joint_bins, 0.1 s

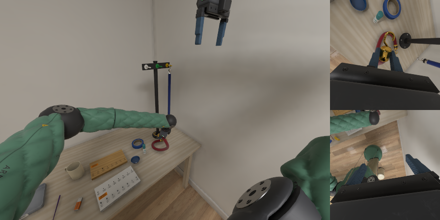R joints 18 130 15 112 -40 103 -153, 446 -463 828, 0 0 -100, 0 -100 0, 110. L joints 96 -16 -112 78 -110 75 150, 717 -404 224, 49 5 -87, 67 -67 34, 28. Torso joints 720. Camera 137 -59 789, 74 -49 -45, -56 -83 0

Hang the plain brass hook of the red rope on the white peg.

128 128 128 128 128 128 128 255 133 126 127 127 122 131 121 1 128
